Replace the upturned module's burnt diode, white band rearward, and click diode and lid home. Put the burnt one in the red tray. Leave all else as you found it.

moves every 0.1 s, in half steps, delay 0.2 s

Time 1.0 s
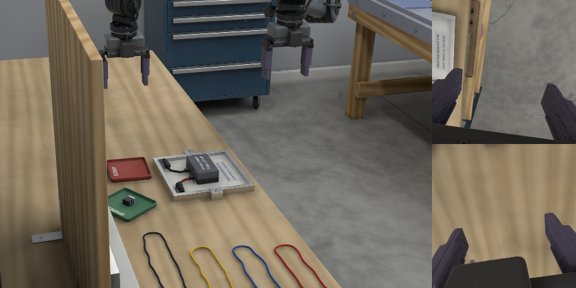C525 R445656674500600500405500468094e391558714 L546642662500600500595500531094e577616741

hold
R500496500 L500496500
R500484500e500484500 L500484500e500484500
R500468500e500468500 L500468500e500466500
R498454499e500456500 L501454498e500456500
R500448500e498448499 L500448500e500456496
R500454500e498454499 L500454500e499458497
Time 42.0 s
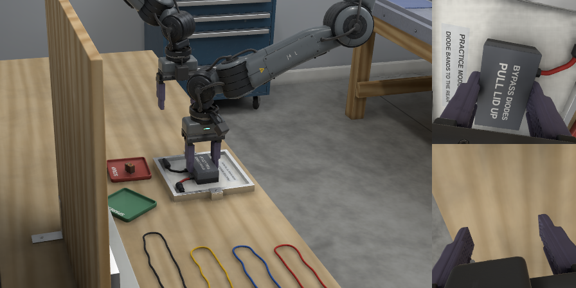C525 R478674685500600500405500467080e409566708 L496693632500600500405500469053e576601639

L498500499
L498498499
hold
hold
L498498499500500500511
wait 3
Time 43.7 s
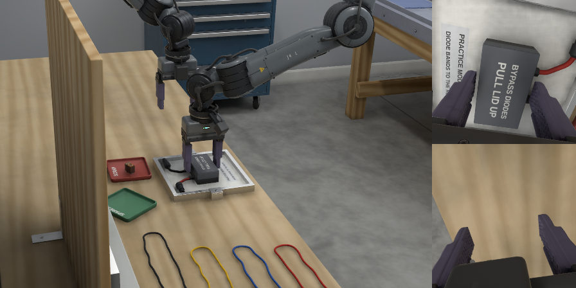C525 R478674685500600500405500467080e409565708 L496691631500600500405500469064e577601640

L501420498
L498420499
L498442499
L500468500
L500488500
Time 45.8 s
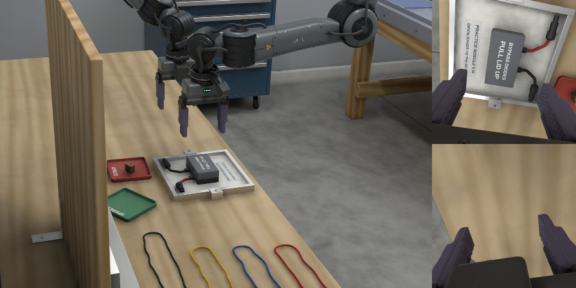C525 R478674685500600500405500467080e409565708 L496669632500600500405500469084e581603649

done
